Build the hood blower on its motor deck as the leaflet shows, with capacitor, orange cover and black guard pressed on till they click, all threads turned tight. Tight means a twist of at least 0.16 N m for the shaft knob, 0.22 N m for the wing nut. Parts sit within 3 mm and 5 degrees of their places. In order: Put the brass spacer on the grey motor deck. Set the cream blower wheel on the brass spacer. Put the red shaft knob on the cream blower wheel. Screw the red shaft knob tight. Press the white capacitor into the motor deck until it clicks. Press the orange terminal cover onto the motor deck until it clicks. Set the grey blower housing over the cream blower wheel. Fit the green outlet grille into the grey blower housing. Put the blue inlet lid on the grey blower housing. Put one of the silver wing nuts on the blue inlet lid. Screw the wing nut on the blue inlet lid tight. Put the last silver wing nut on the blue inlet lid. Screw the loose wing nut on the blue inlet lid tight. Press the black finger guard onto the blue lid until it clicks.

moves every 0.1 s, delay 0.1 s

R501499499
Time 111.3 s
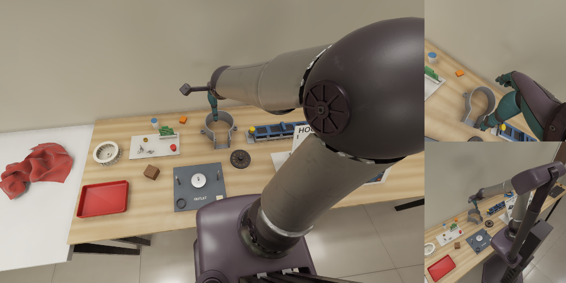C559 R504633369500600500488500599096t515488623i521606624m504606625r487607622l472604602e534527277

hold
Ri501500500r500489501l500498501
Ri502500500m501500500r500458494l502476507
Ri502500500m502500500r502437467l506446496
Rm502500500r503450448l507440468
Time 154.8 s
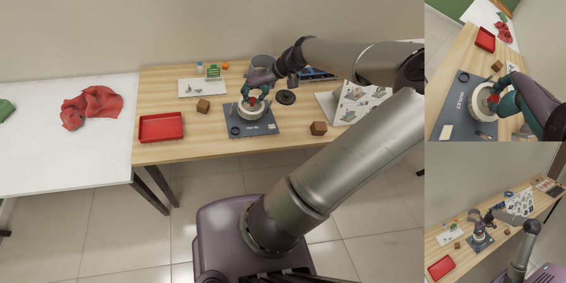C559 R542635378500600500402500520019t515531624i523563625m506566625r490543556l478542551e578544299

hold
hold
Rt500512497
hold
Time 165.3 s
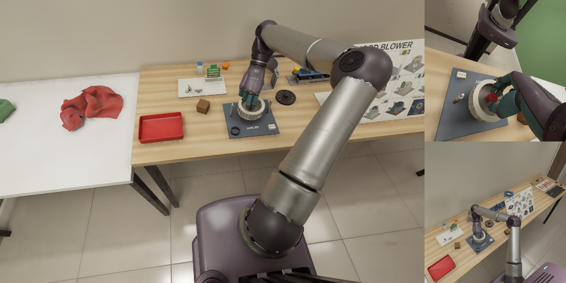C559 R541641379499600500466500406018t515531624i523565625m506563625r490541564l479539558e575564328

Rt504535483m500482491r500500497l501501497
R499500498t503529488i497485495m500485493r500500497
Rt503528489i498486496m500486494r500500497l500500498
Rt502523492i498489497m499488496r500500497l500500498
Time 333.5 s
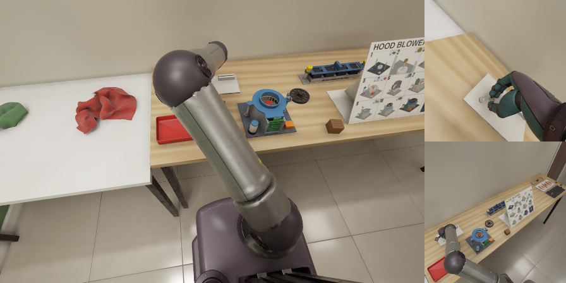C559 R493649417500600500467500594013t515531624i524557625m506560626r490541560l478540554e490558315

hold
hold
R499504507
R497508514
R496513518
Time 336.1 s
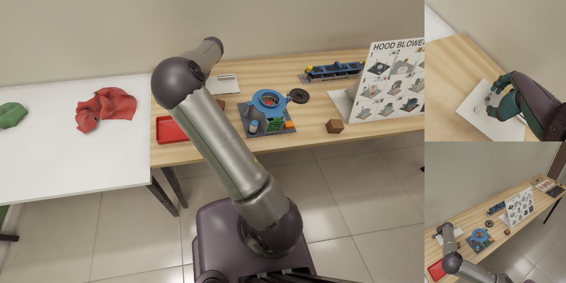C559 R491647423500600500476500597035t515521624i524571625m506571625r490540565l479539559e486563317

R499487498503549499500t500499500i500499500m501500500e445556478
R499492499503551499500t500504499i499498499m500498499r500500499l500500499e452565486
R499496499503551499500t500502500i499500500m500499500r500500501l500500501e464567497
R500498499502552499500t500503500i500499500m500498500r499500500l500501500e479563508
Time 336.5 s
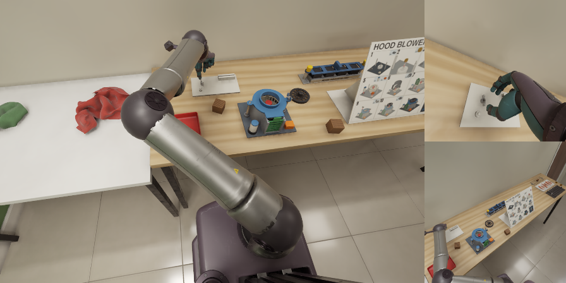C559 R491641423501600502527498596030t515523624i524568625m506569625r490540565l479539559e470577309

R500500498502551499500t500505500i500497500m500498500r500501498l500500498
R500500498502550498500t500499500i500501500m500501500r500500501l501500500
R501500498501544498500t499499500i500502500r500500501l500500501
R501500499501536498500l500500501
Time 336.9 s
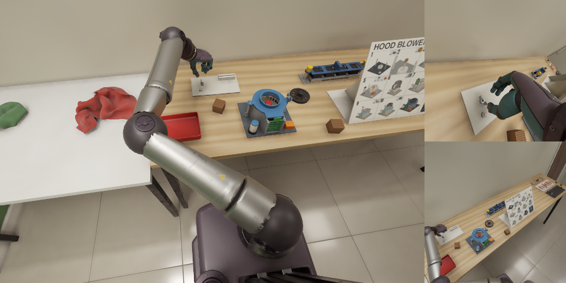C559 R490640423503600503575496566024t516528624i523566625m506567625r490541564l479539558e465595312

R502500499500526499500
R502499499500517500500
R501499499500509500500
R501499499
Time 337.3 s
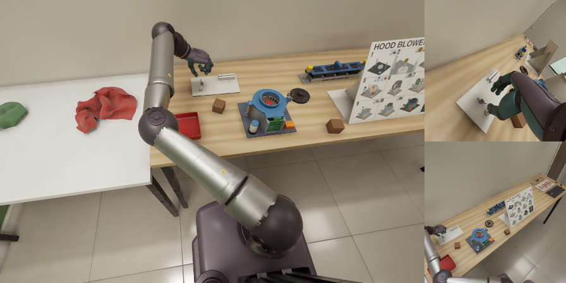C559 R490640423506600502593494535028t515526624i523569625m506569625r490540566l479539560e471600322

hold
hold
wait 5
R501507500
R502515502500499501500
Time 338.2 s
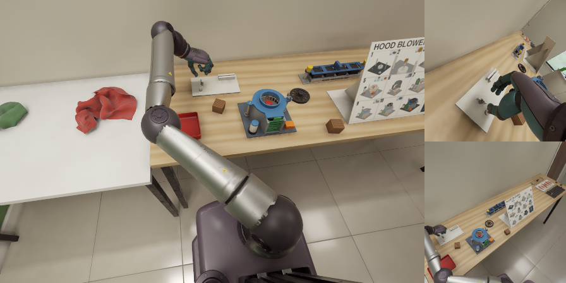C559 R490640423506600502594494533028t515526624i523569625m506569625r490540566l479539560e471600322

R502525504500498501500e499515501
R502529505501497501500e498517501
R502528503e498516501
R501524501e498514499
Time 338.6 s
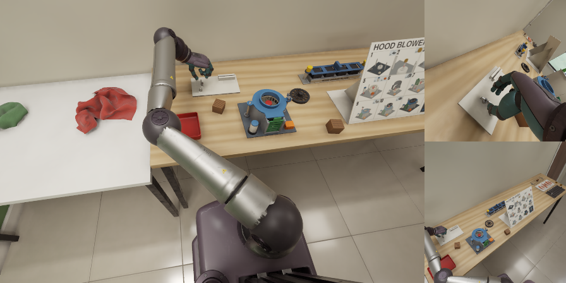C559 R491647424505600502593494535028t515526624i523569625m506569625r490540566l479539560e470604322

R501518499
R501513499
R501508499
hold
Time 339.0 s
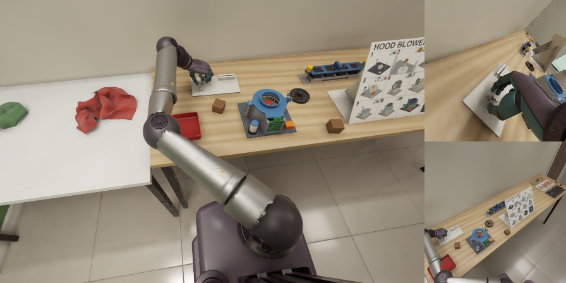C559 R491654425505600503593494536028t515526624i523569625m506569625r490540566l479539560e470607322

hold
Rt500505500i500495500m500495500
Rt500501500i500499500m500499500
Rt501506499i500498499m500498499r500500499l500500499
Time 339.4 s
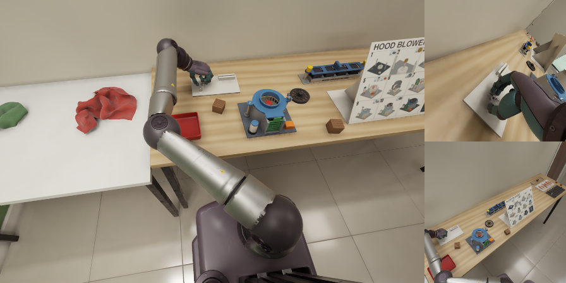C559 R490655425505600503593494536023t515528624i523566625m506566625r490540566l479539560e470607322

Rt501511498i500496499m500496499r500500497l500500497
Rt501514497i499494499m500494498l501500497
Rr500500497
Rt501506498i500496499m500496499r500500497l501501498
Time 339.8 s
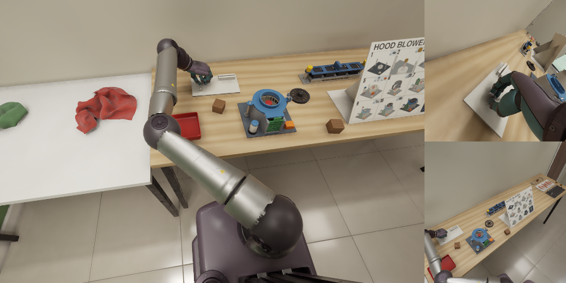C559 R491656425505600503593494536009t516538622i523562624m506562624r490540563l479539557e470608322

Rm500495499l501501498
Rt500505498i500496499r500500497l500500498
R501496499l500500498
R501492499t500506499r500501497l500500498
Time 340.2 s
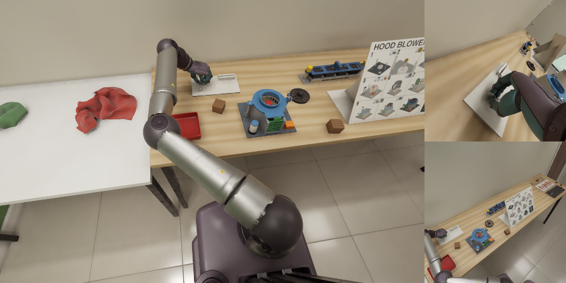C559 R491656425505600503593494536008t516538622i523561624m506561624r490540560l479540554e470608322

R501486499l500501498
R502483499t500507498m500496499l500501498
R502484499t500508498i499497500m500495499r500501498
R501487499l500501499
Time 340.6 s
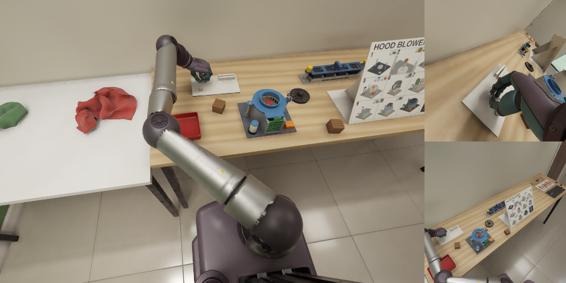C559 R491652425505600503593494536008t516538623i523560624m506561624r490541557l478541552e470606322

R501491499t501508497i499496499m500494498r499501499
Rt501509497i500495499m499493498r499502499
hold
Ri500497499
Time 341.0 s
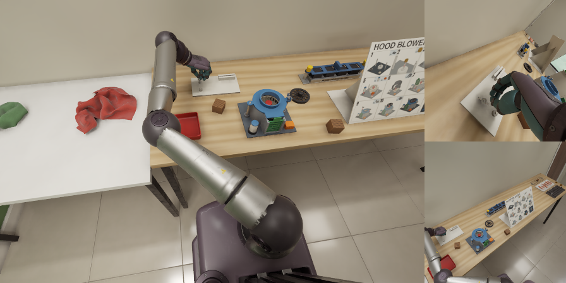C559 R491649425505600503593494536000t516546620i523557624m506555623r490543556l478542551e470604322

Rt499490504i501502502m501504503r500497510l501497509
Rt499494503i500502501m501502502l501497508
Rt499493502i500503501m501502501
Rt499496501i500500501m500501500r500500502
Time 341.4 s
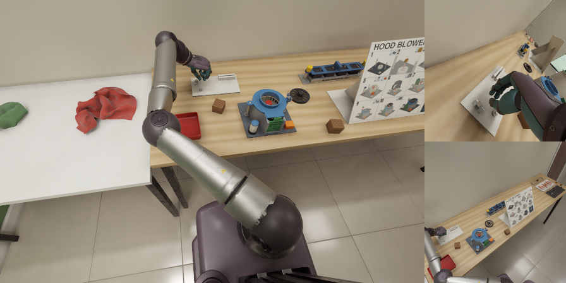C559 R491649425505600503593494536004t516539623i523558625m506557625r490540564l479539558e470604322

Ri500500501r500500501l500500501
Ri500499500
hold
Rt500499500i500502500
Rt500490502i500513503m499496496
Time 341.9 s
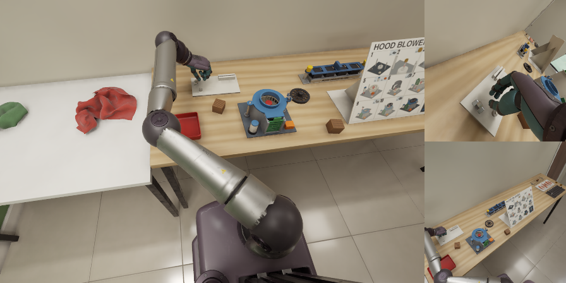C559 R491649425505600503593494536007t515536624i523558625m506558625r490540566l478539560e470604322

Rt500477503i499529503m499484478
Rt500462500i494532500m500485461
Rt500463497i494530496m501493462
Ri495521495m501501473
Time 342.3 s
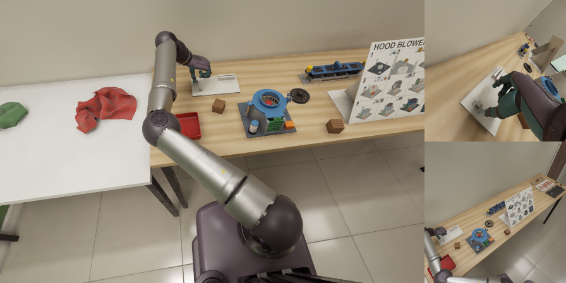C559 R491649425505600503593494536044t515506627i520589628m506541593r490540566l478539560e470604322

Rt500488497i496512497
hold
hold
R500499500498498500500
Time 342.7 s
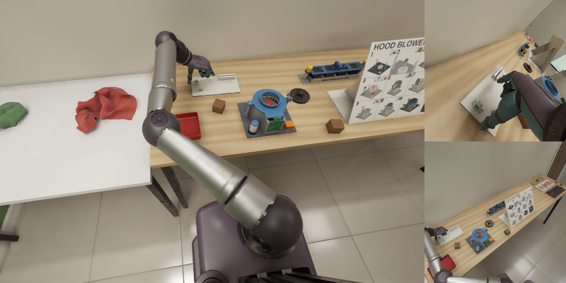C559 R491649425505600503593494536071t515488623i515605624m506543575r490540566l478539560e470604322

R500499500496495499500t501510501i500495501
R499498501493492498500t500517501i500488501
R498498501491489496500t500515501i500488501
R497498501489487495500t500513500i500492499
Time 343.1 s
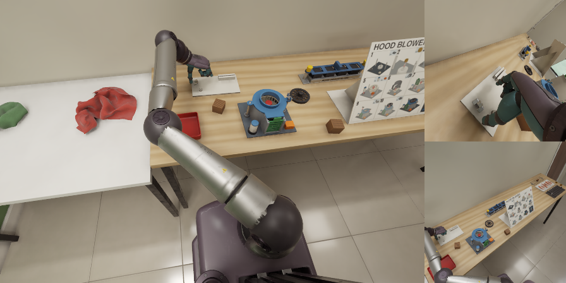C559 R490649425507600498591495542053t515501624i515594626m506543574r490540566l478539560e471603323

R496499502488485494500t500513500i500492499
R496499502487484493500t500507500i500490500
R496500502488483493500t500505500i500490500
R496500501488484492500t500503500i500495500
